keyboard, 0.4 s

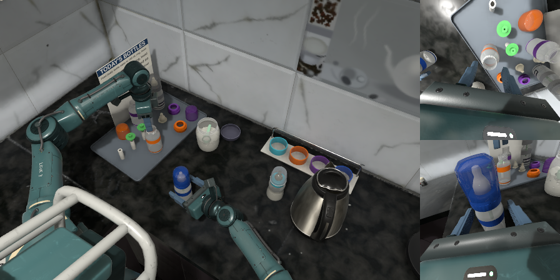R -109 929 583, -70 26 66, 69 0 73, 74. L -230 848 795, 1 100 0, -18 0 98, 52. Base. Camera 998, -2 77 64, 100 2 0

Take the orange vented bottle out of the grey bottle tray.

L> d1 f31
